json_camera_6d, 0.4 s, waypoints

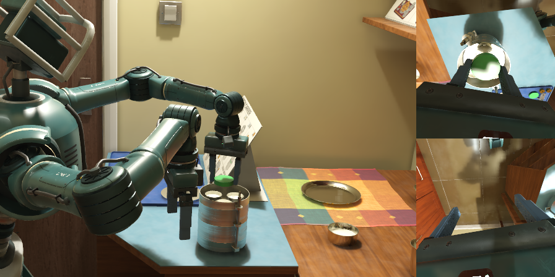R -61 165 1182, -4 95 31, -26 -31 91, 110. L 44 108 1587, -5 95 31, -97 -12 21, 54. Base. Camera 797, 5 -95 -31
{"right": {"position": [-0.061, 0.165, 1.182], "rotation": [-0.965, 0.040, -0.258, -0.257, -0.315, 0.914], "gripper": 0.110}, "left": {"position": [0.044, 0.108, 1.587], "rotation": [-0.239, 0.289, -0.927, -0.970, -0.122, 0.212], "gripper": 0.054}, "base": [0.000, 0.000, 0.000]}

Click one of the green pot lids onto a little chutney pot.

{"right": {"position": [-0.061, 0.165, 1.182], "rotation": [-0.965, 0.040, -0.258, -0.257, -0.316, 0.913], "gripper": 0.110}, "left": {"position": [0.046, 0.120, 1.588], "rotation": [-0.240, 0.289, -0.927, -0.970, -0.117, 0.214], "gripper": 0.045}, "base": [0.000, 0.000, 0.000]}
